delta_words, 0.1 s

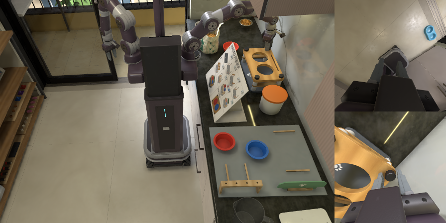R 651 1127 1495, 17 98 3, 59 -13 80, 38. L -448 1209 1543, 0 100 0, 75 0 67, 36. Base. Camera 1260, -3 77 64, 100 4 0

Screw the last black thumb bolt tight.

R away 1 tipaway 0 close 10 L right 0 B500500500
